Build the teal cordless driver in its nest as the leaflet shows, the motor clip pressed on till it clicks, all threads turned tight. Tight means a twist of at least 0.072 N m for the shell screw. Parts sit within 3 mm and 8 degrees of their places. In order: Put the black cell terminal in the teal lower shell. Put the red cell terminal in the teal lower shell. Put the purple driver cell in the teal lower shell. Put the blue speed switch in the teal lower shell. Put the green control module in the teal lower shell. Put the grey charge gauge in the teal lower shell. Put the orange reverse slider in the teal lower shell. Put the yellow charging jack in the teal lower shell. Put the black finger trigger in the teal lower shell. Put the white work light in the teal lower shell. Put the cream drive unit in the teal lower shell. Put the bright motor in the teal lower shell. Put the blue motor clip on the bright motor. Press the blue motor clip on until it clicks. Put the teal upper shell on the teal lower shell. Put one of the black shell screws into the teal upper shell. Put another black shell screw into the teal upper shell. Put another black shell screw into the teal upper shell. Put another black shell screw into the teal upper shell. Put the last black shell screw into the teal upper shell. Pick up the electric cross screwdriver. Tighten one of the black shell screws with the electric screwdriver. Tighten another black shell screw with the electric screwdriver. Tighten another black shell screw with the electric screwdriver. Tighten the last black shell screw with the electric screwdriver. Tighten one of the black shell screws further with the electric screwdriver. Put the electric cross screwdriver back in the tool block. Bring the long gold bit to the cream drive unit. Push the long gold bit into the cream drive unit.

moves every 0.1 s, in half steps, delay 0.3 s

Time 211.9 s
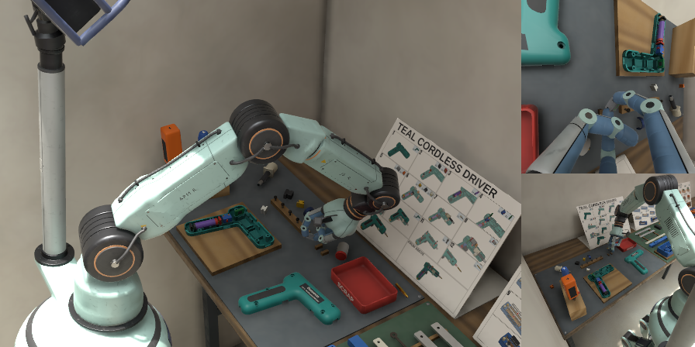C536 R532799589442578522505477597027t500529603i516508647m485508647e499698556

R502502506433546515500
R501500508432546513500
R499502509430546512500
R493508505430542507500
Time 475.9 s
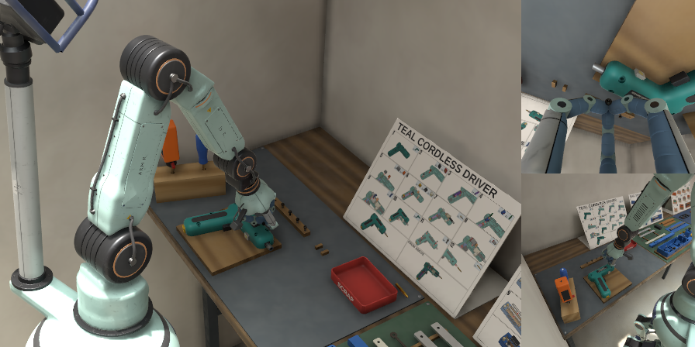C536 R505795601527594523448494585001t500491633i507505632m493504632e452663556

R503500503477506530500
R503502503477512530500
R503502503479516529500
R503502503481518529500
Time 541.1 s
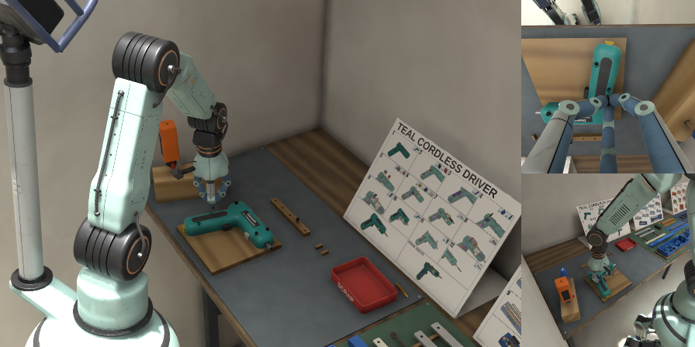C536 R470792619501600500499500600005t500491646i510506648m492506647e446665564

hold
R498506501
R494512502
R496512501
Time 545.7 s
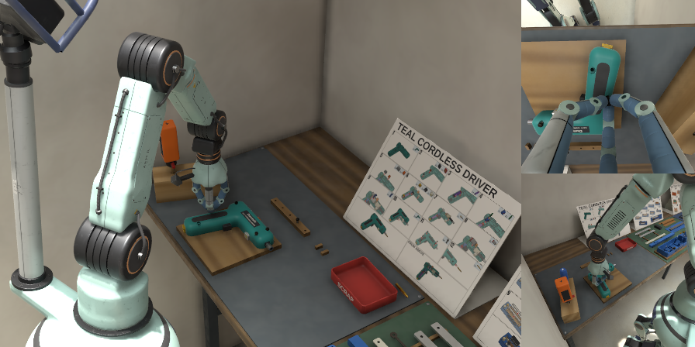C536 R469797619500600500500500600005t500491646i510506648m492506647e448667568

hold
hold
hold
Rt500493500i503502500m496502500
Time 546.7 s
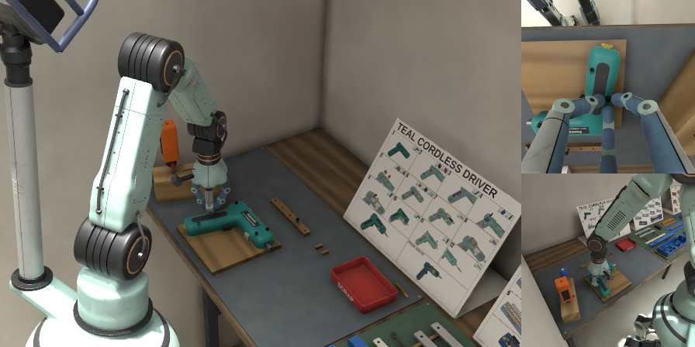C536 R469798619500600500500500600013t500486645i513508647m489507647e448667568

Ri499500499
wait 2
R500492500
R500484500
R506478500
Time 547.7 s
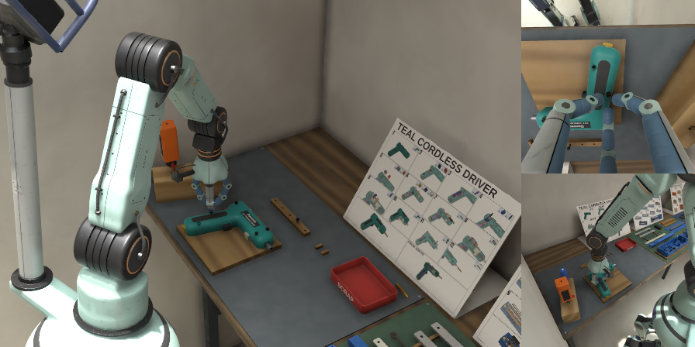C536 R470794619500600500500500600014t500484647i513508646m487508647e447666566

R611510500500500500500
R616514501
R618514500
R613512500
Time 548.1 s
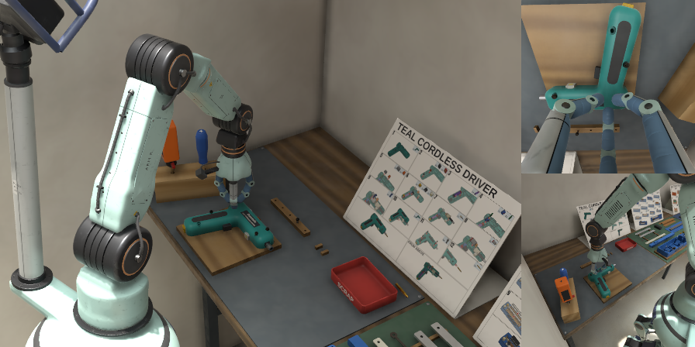C536 R487793619499600500500500600014t500484647i513508646m487508647e452667567

R607512500
R592512501501500497500
R571512501
R545514500
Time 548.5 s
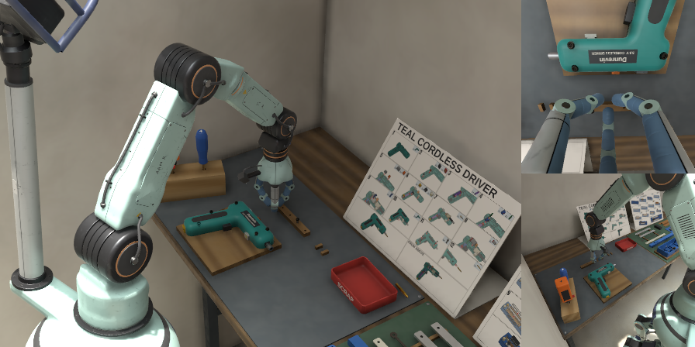C536 R512796619499600500500500600014t500484647i513508646m487508647e465675571

R525514499
R511508500
hold
hold
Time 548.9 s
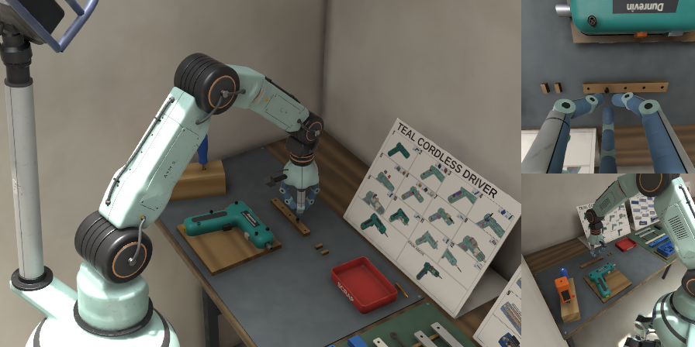C536 R526799618499600500500500600014t500484647i513508646m487508647e474682574

hold
R497504499
R495508498
R492516497
R489522494
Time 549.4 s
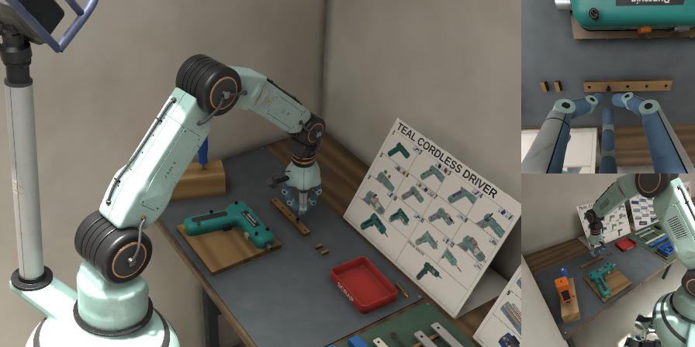C536 R527799618500600500500500600014t500484647i513508646m487508647e474682574

R492524495
R495520498
R497516499
R498510501
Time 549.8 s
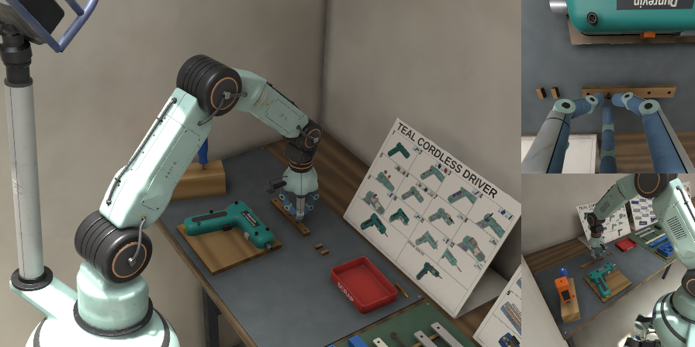C536 R525803617500600500500500600014t500484647i513508646m487508647e475683574

R500506500
hold
hold
hold
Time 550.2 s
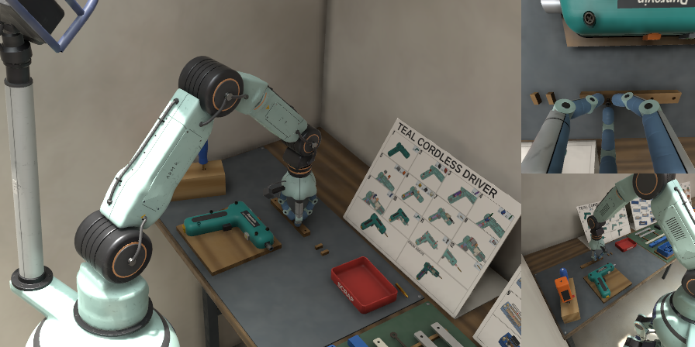C536 R525806617500600500500500600014t500484647i513508646m487508647e475684575

Rt500506500i496497500m504497500
hold
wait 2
Ri497498500m504498499
Rt500503499i495497499m505498498
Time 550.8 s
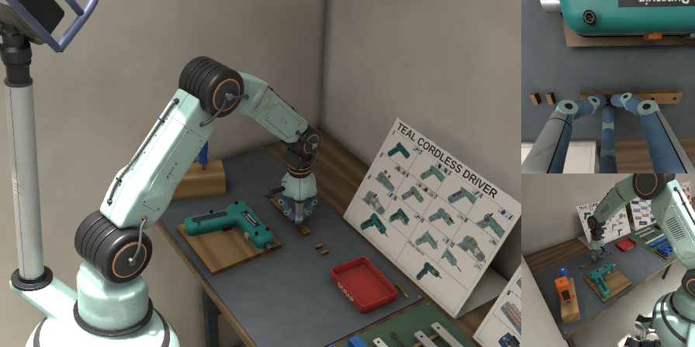C536 R525806617500600500500500600008t500489647i511506647m489506647e476684575

Rt500503498i494497499m507497497
Rt500504497i493497497m507497496
Rt500505497i493497496m507497496
Ri494498497
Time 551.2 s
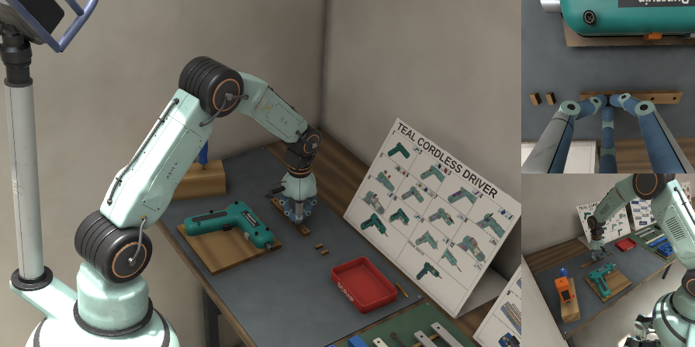C536 R525806617500600500500500600006t500489647i510505648m490505647e476684575

hold
hold
R500496500
R500490500
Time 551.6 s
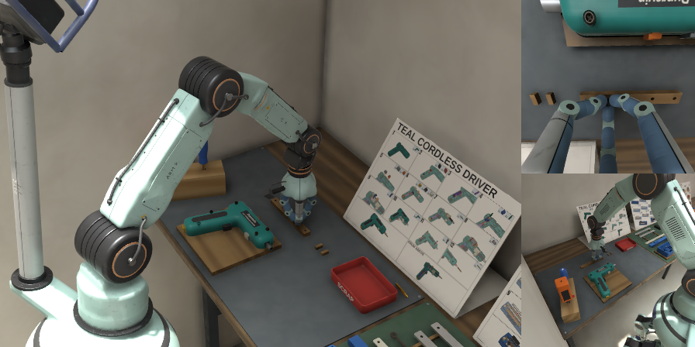C536 R525806617500600500500500600005t500490646i509506648m492505647e476684575

R500484500
R500482500
R497474499
R491464499
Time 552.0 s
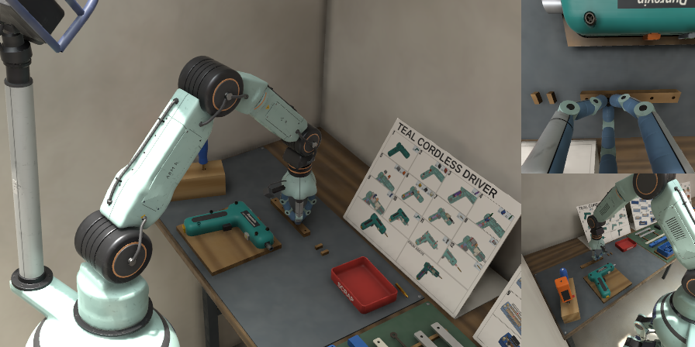C536 R525805617500600500500500600005t500490646i509506648m492505647e475684575

R464450495
R434444489
R404460483
R380482482
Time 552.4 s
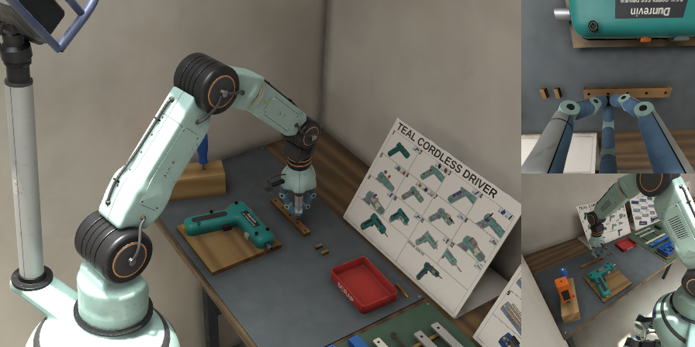C536 R524800617500600500500500600005t500490646i509506648m492505647e473681573

R370494479
R370496479
R372496478
R374496479
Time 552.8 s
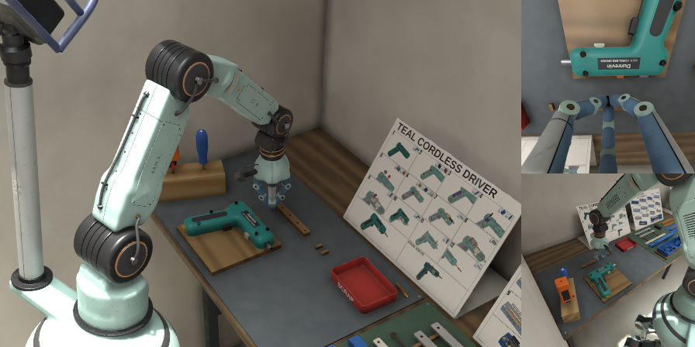C536 R504791614501600501500499600005t500490646i509506648m492505647e459670566

R393500483
R413506486
R443512492
R471516496
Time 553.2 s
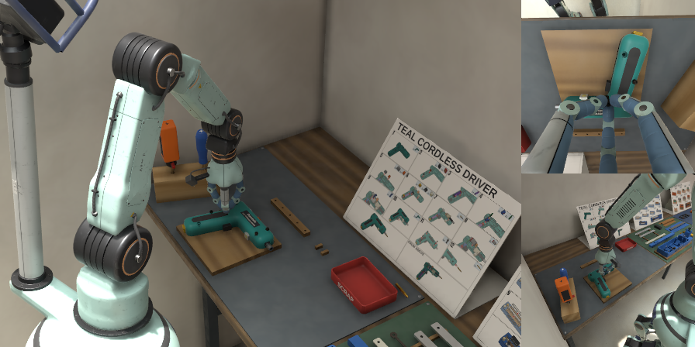C536 R476790610501600500499500600005t500490646i509506648m492505647e446662559

R489512500
hold
R500502500
hold
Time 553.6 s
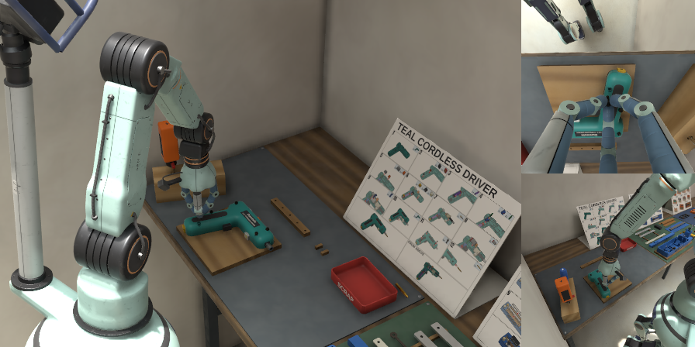C536 R463792608501600500500500600005t500490646i509506648m492505647e442661557

hold
R496506501
R494512500
R496512500
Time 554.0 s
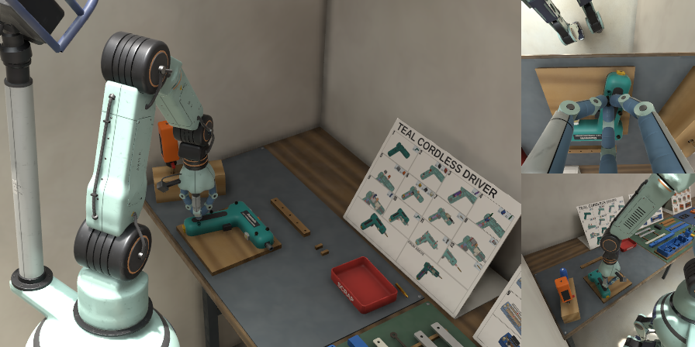C536 R462793608500600500499500600005t500490646i509506648m492505647e443661557

R498508501
R501506502
R500504500
R500504500
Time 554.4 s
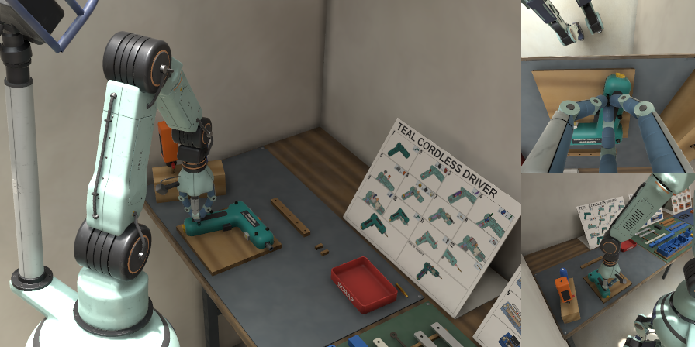C536 R461795608500600500500500600005t500490646i509506648m492505647e443662559

hold
hold
hold
hold
